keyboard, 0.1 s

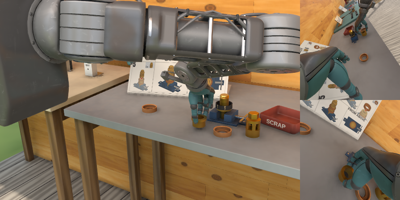R 140 440 1035, 0 100 1, 48 -1 87, 40, tips 15 20 124, 24 75 125, 6 75 125, -10 43 56. L -146 313 1306, 1 100 0, -96 1 29, 96, tips 15 12 123, 21 -106 124, 4 -106 125, -13 -107 122. Base. Camera 483, -1 34 94, 100 4 0

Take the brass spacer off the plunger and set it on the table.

R> f3 x13 thumb -1 -10 2 index 0 5 1 middle 0 4 1
